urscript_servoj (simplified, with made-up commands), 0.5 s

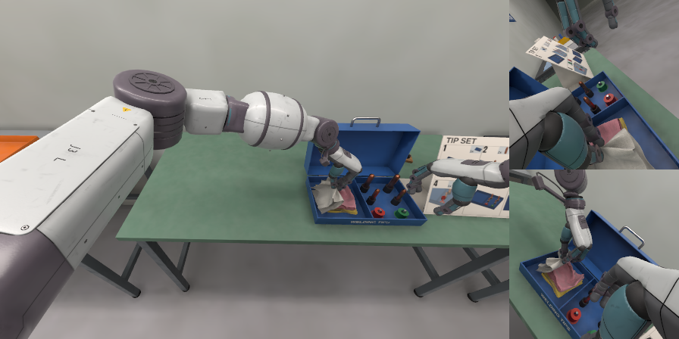R joints 70 102 -59 125 -97 39 -169, 530 -485 214, 0 -1 -100, 95 31 0, 55, tips 21 20 153, 30 96 155, 6 96 154. L joints 113 2 -110 76 113 -36 -29, 675 -312 109, 1 -1 -100, 1 100 -1, 0, tips 21 -46 154, 31 -62 155, 6 -60 154. Torso joints 480. Base. Head 0 44. Camera 198 0 647, 72 0 -69, 0 -100 0
right: servoj([1.2161, 1.7791, -1.0355, 2.1733, -1.6997, 0.6795, -2.9479])
right: rq_move(136)
right: set_thumb([0.021, 0.020, 0.153])
right: set_index([0.030, 0.096, 0.155])
right: set_middle([0.006, 0.096, 0.154])
left: servoj([1.9731, 0.0334, -1.9227, 1.3225, 1.9774, -0.6227, -0.5136])
left: rq_move(255)
left: set_thumb([0.021, -0.046, 0.154])
left: set_index([0.031, -0.062, 0.155])
left: set_middle([0.006, -0.060, 0.154])
set_torso([0.480])
set_base([0.000, 0.000, 0.0000])
set_head([0.0004, 0.7671])

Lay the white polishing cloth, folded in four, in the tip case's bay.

right: servoj([1.2162, 1.7794, -1.0357, 2.1732, -1.6987, 0.6787, -2.9487])
right: set_middle([0.006, 0.096, 0.155])
left: servoj([1.9360, -0.0268, -1.9165, 1.2497, 1.9609, -0.6237, -0.5093])
left: rq_move(254)
left: set_thumb([0.024, -0.073, 0.144])
left: set_index([0.029, -0.046, 0.148])
left: set_middle([0.007, -0.052, 0.151])
set_base([0.000, 0.000, 0.0001])
